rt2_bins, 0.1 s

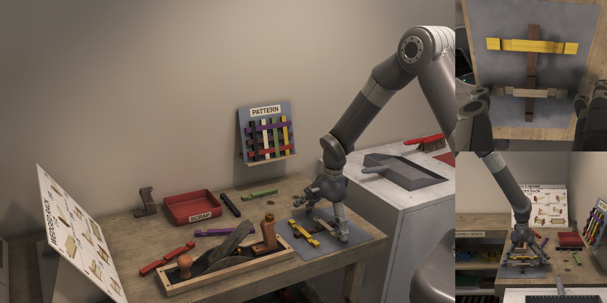R 535 -176 27, 1 1 -100, 94 -35 1, 152, tips 0 -92 176, 30 121 160, 0 89 178, -30 116 165. Base. Camera -20 894 793, 62 -67 -41, -73 -68 1

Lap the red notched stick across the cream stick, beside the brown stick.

0 128 128 130 128 128 128 0 128 128 128 128 128 128 128 128 128 128 128 128 128 128 128
